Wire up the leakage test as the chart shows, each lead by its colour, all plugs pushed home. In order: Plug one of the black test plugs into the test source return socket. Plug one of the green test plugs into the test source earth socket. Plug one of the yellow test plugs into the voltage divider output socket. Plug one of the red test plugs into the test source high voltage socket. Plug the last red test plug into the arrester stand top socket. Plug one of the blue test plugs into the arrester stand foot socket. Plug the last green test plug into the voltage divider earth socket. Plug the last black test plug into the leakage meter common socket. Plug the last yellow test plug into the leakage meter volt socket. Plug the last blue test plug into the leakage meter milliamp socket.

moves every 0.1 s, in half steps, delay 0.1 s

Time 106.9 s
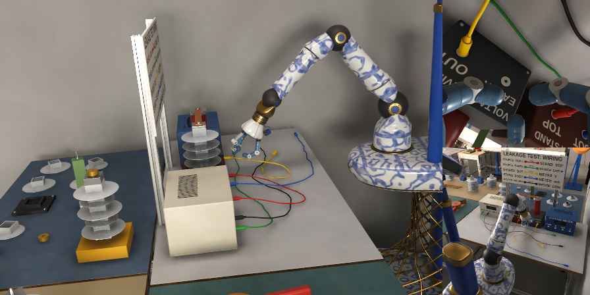C520 R500672707443582498516509402028t500478633i519511633m481511633e600572716

B510449500
B508458500
B506469500
B504481500
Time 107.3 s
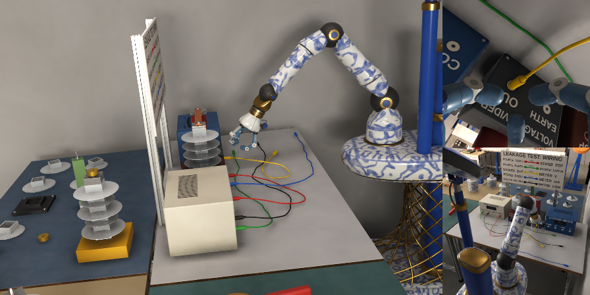C520 R498672727443582498516509402028t500478633i519511633m481511633e598572738

hold
hold
hold
hold
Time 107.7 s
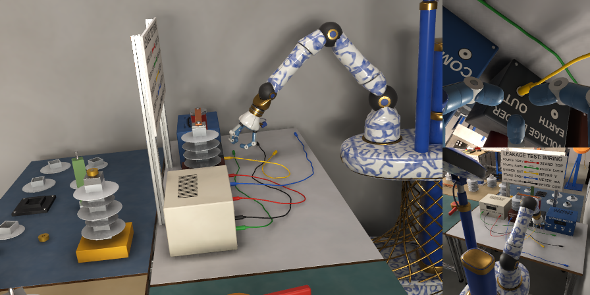C520 R498672730443582498516509402028t500478633i519511633m481511633e598572743

hold
hold
R499494506499508497500i499499499m501499499
R500490515501518494500t500501500i499500500m501500500
